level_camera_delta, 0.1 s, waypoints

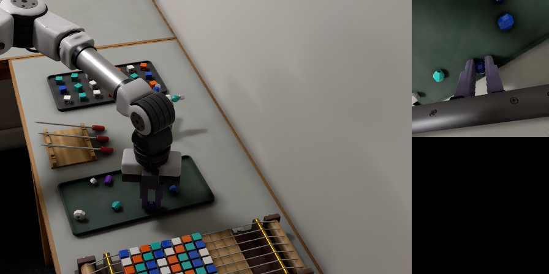R -45 907 886, 1 100 0, 100 -1 -1, 16. Base. Camera 930, 5 64 77, 100 -7 0

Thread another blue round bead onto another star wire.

R500489500501501501484 B500500500
